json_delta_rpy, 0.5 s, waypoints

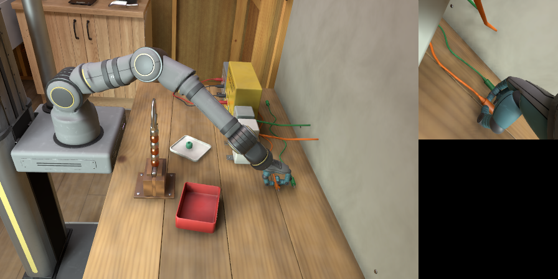R 673 -174 -1, 14 0 -99, 99 -4 14, 4, tips 15 26 90, 15 49 91, 6 37 59. Base. Camera 375 -840 644, 10 81 -58, 99 -6 8

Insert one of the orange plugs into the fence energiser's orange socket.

{"arm": {"position": {"x": -25.7, "y": -15.9, "z": -0.2}, "rotation": {"roll": -3.5, "pitch": 1.0, "yaw": -0.5}, "grip": 0.00, "thumb": {"thumb_x": 0.6, "thumb_y": 2.9, "thumb_z": -0.7}, "index": {"index_x": 0.8, "index_y": -4.4, "index_z": -1.7}, "middle": {"middle_x": 0.0, "middle_y": 0.1, "middle_z": -4.2}}, "base": {"forward": 0.0, "left": -0.1, "turn_left": 0.0}}
